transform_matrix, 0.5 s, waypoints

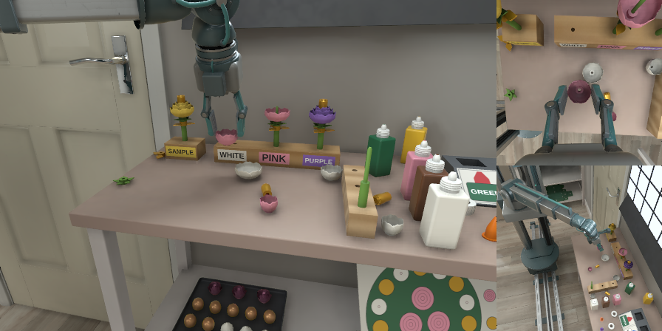R 560 518 918, -3 34 -94, 100 9 0, 42. Base. Camera 737 -37 1077, -22 90 -38, 97 23 -1
matrix: -0.082 0.996 -0.031 0.560 0.937 0.088 0.338 0.518 0.339 -0.002 -0.941 0.918; gripper: 0.042
base: 0.000 0.000 0.000

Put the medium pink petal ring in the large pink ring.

matrix: -0.165 0.984 -0.059 0.634 0.924 0.175 0.339 0.616 0.344 0.001 -0.939 0.974; gripper: 0.032
